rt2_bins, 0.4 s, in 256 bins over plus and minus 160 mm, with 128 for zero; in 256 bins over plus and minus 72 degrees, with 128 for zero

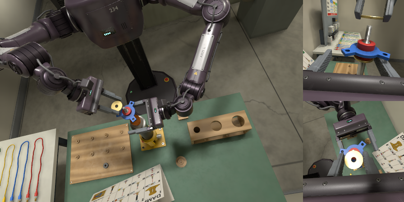R 535 -52 1221, 20 53 -82, 93 -36 0, 40. L 563 -36 1132, -10 -99 -3, -100 10 0, 95. Base. Camera 820 118 1745, -44 -8 -89, 25 94 -21

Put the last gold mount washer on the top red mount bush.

0 133 142 127 128 128 128 184 128 128 128 128 128 128 36 128 128 128
